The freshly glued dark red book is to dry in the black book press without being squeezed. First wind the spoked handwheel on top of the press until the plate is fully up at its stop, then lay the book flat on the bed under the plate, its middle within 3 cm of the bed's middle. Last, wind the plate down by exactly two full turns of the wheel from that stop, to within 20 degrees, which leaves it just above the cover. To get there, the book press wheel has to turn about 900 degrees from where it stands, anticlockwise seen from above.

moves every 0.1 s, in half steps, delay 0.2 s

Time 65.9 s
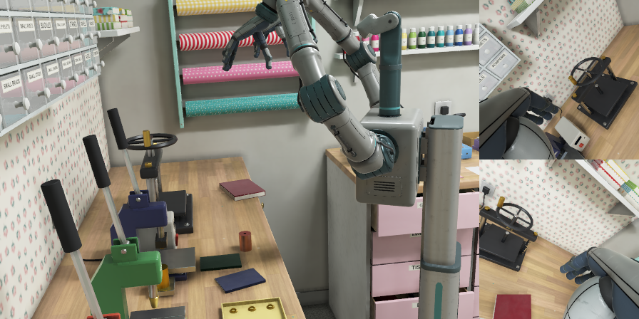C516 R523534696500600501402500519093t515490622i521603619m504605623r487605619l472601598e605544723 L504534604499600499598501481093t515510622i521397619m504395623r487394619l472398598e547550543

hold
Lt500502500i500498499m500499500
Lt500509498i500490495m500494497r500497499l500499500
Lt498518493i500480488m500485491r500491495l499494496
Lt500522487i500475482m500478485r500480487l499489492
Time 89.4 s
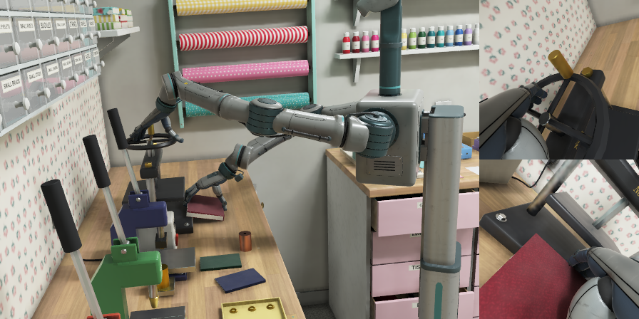C516 R458657658479598505403480488093t515478617i521614613m504613618r488615613l472604596e559596713 L429598655508600503589494454093t514537605i521370599m504368603r488367599l468376576e513568589

R500504500t499516506i500487505m500494502
Rt500501500i500499500m500499500r500500501
R502496500t499498499i500502499m500502499r500502499l500502499
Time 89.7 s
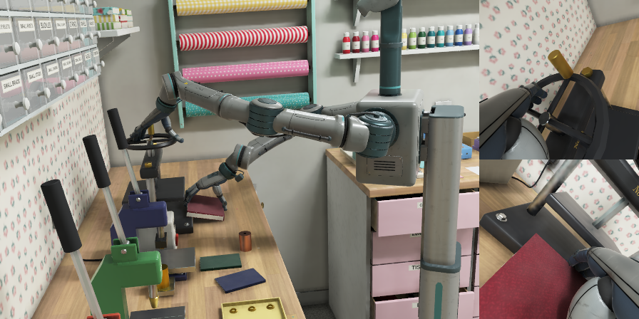C516 R458657659479598505403480488093t515478617i521614613m504614618r488615613l472604596e559596713 L429598655508600503589494454093t514536605i521370599m504368603r487367599l468376576e513568589

R506478500t498496498i500504497m500504497r500504497l500504497
R519468501499500496500t499498499i500500499m500501499r500501499l500502499
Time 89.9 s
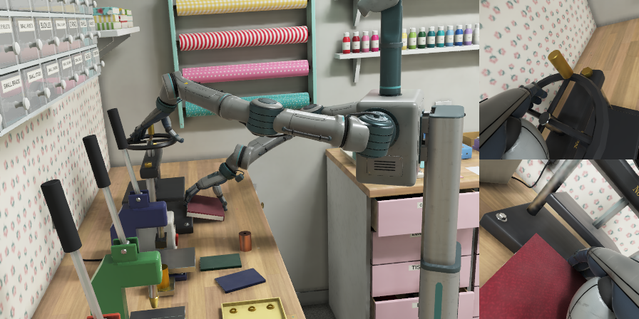C516 R459657659479598505403480488093t516477616i521616612m504615617r488616613l471605596e559596714 L429598655508600503589494454093t514537605i521370599m504368603r487367599l468376576e513568589

R542478502498500492500t500497499i500503498m500504497r500504497l500506495
R565496504499500488500t501491493i500513489m500514488r500513490l497516483e524496537
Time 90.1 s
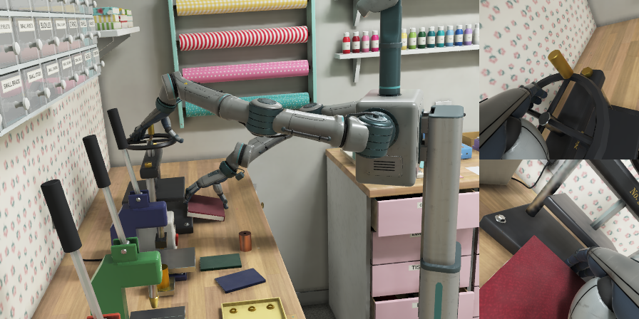C516 R459655659480598505403480488093t514475615i521617611m504617616r488618611l471607595e559595714 L429598655508600503589494454093t514537605i521370599m504368603r488368599l468376576e513568589

R588506505498500484500t501489490l497516483
R605506507497498480500i500510490m500511490r500510491
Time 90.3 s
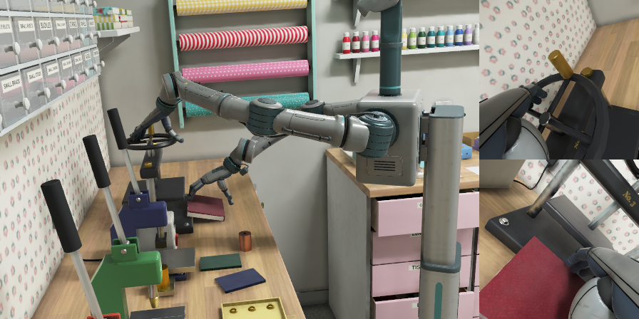C516 R465653659483598504402483488093t515474615i521618610m504618615r488619610l471610593e561593717 L429598655508600503589494454093t514537605i521370599m504368603r487367599l468376576e513568589

R607502508497498480500r500504496 Lr497503502
R603502507497500480500t499499498r500502498e540490544
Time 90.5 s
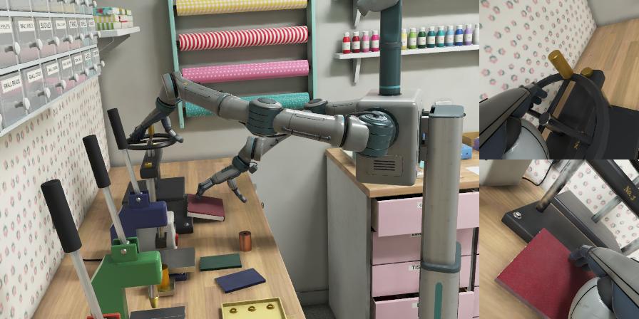C516 R478654660490600503401491488093t516464607i521629600m504630604r488630601l468623578e566592725 L429598655508600503589494454093t514536605i521370599m504368603r487367599l468376576e513568589

R592506506497500480500e535498534
R573520504498500484500 Lr497503503
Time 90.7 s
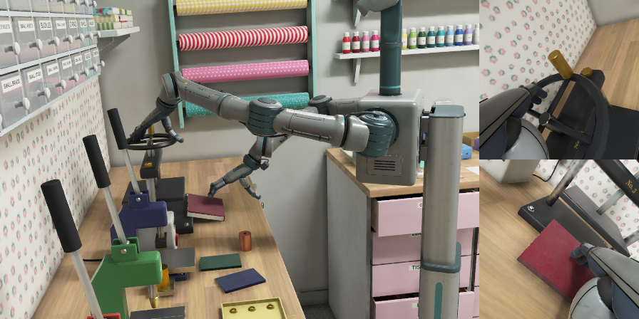C516 R487654661495600502401496488093t516463605i521630599m504632603r488632600l468624577e569590728 L429598655508600503589494454093t514537605i521370599m504368603r487367599l468376576e513568589

R548546502500500490500
R521558501
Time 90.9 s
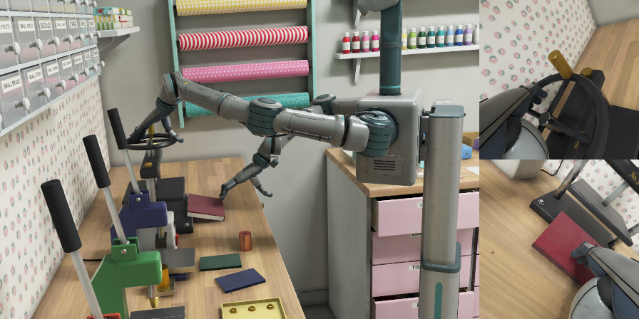C516 R498656662503600501401503488093t514463605i521630599m504632603r488632599l468624577e574590733 L429598655508600503589494454093t514536605i521370599m504368603r487368599l468376576e513568589

R491542498
R468518496
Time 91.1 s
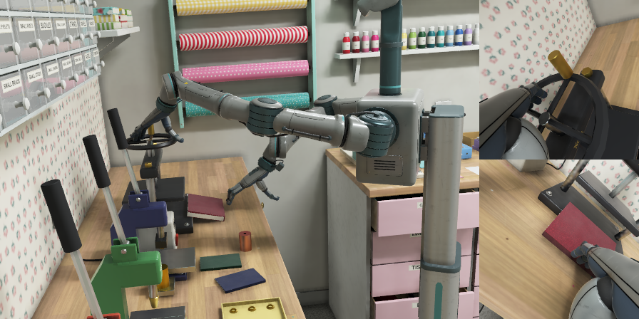C516 R501662662504600501401505488093t514463605i521630599m504632603r488632599l468624577e575593734 L429598655508600503589494454093t514537605i521370599m504368603r487367599l468376576e513568589

R457502494
R455494493500500502500e481508480 Lr498503502
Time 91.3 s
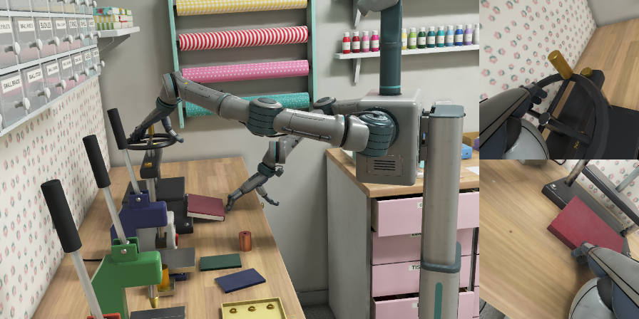C516 R499664662505600501401505488093t514463605i521630599m504632603r488632599l468624577e574593733 L429598655508600503589494454093t514536605i521370599m504368603r487367599l468376576e513568589

R455492493499500504500e483508482
R457492494500500506500r500501499
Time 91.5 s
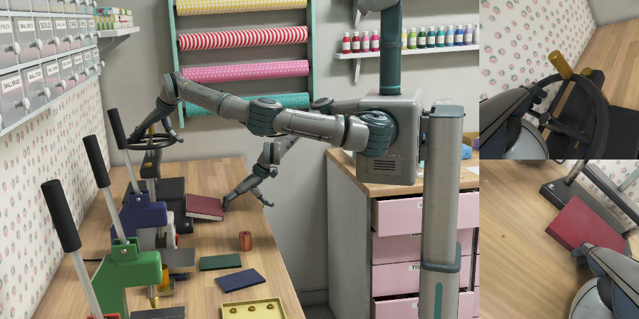C516 R494664661505600501401505488093t514463605i521630599m504631603r488632600l468624577e572593731 L429598655508600503589494454093t514537605i521370599m504368603r487367599l468376576e513568589

R460488496499500511500i500501500
R460486496499500513500m500501499r500502499
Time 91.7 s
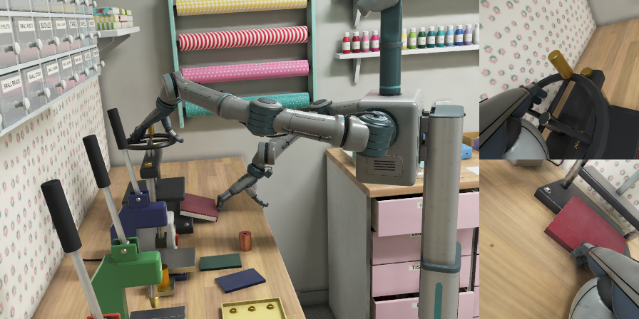C516 R489663661503600500401503488093t514463605i521630599m504631603r488631600l468624577e569594727 L429598655508600503589494454093t514537605i521370599m504368603r487368599l468376576e513568589

R461488493499500511500
R457494494499500511500
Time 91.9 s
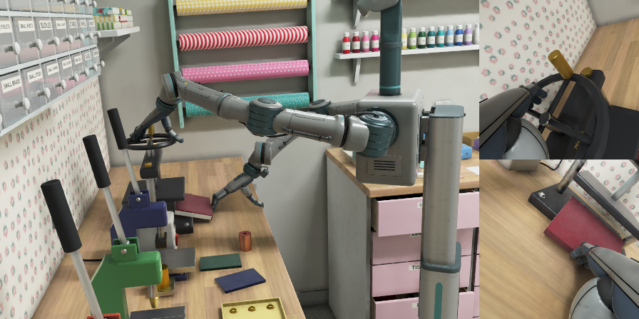C516 R484662660498600500401498488093t514463605i521630599m504631603r488632600l468624577e568594726 L429598655508600503589494454093t514537605i521370599m504368603r488368599l468376576e513568589

R447502493499500513500
R440506492499500511500e480518470
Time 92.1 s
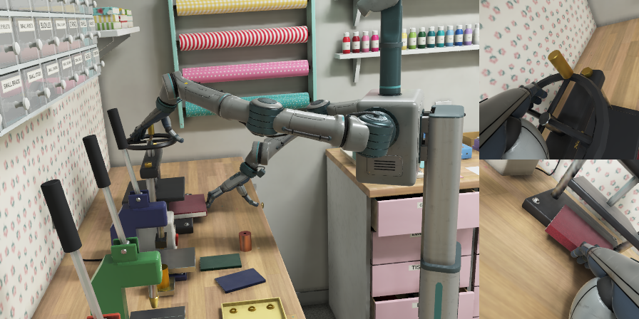C516 R479661659495600499401495488093t514463605i521631599m504632602r488633599l468624577e566594724 L429598655508600503589494454093t514537605i521370599m504368603r488368599l468376576e513568589

R442506492500500508500
R447504493500500506500r500499500
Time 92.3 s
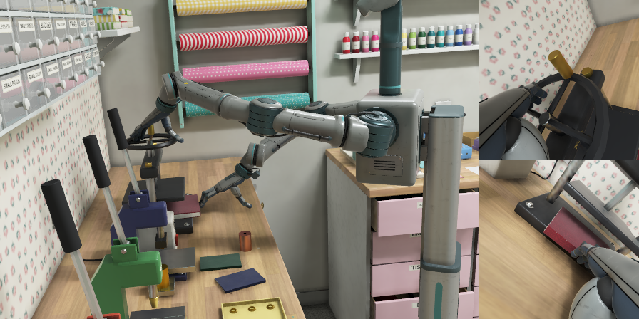C516 R473662659491600499401491488093t514463605i521631599m504632602r488633599l468624577e564596721 L429598655508600503589494454093t514537605i521370599m504368603r488368599l468376576e513568589

R449502494
R451500494
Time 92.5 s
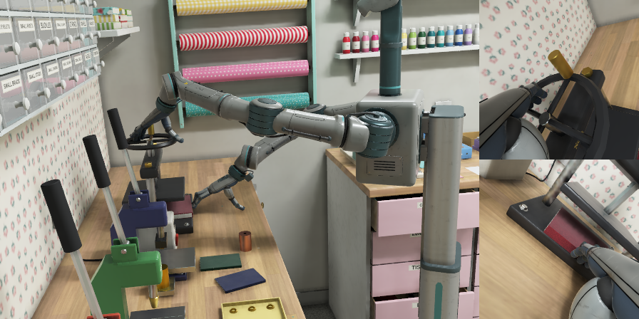C516 R467662658489599499401489488093t514463605i521631599m504632602r488633599l468624577e562597717 L429598655508600503589494454093t514537605i521370599m504368603r488368599l468376576e513568589

R453500493
R464500495m500500501
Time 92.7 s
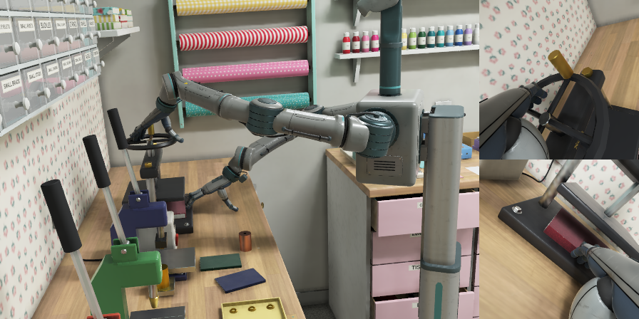C516 R461662657488599499401488488093t514463605i521631599m504632602r488632599l468624577e559597713 L429598655508600503589494454093t514537605i521370599m504368603r488368599l468376576e513568589

R481500497
R496498499 Lr497502502
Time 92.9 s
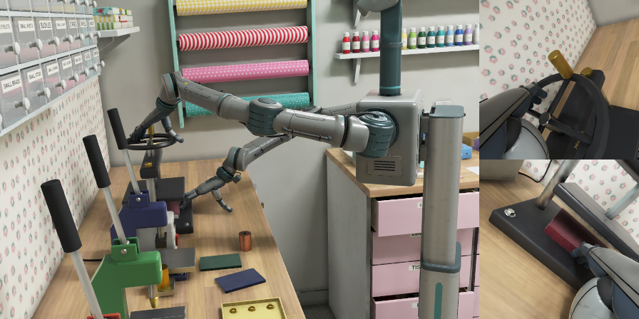C516 R457662657488599499401488488093t514463605i521631599m504632603r488632599l468624577e557597709 L429598655508600503589494454093t514537605i521370599m504368603r488368599l468376576e513568589

Rm500501500
hold
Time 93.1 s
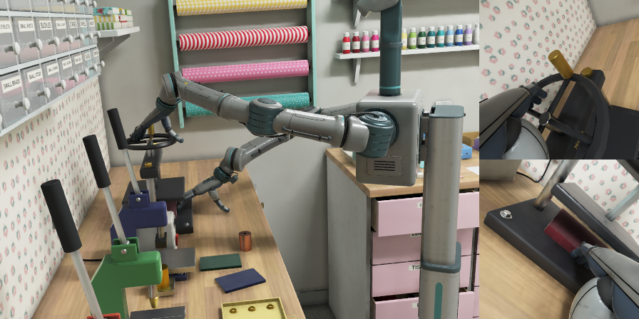C516 R457662657488599499401488488093t514463605i521631599m504632603r488632599l468624577e557597709 L429598655508600503589494454093t514537605i521370599m504368603r488368599l468376576e513568589

R510500500 L503490497498498500500
R532498502500500498500e515500529 L510468498494496500500
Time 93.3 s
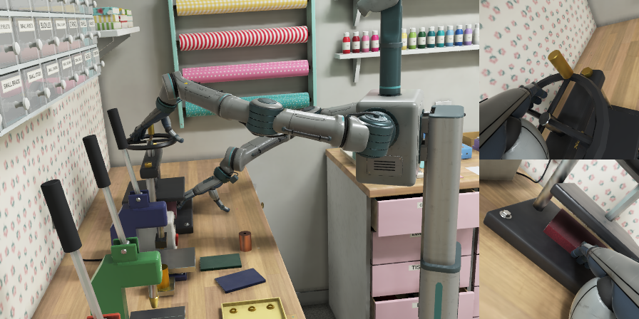C516 R457662657488599499401488488093t514463605i521631599m504632603r488632599l468624577e557597709 L429598655508600503589494454093t514536605i521370599m504368603r487367599l468376576e513568589

R558494508e524498548 L522452499485498499500
R587490511501500496500e539492567 L540454504478504501500r500500501
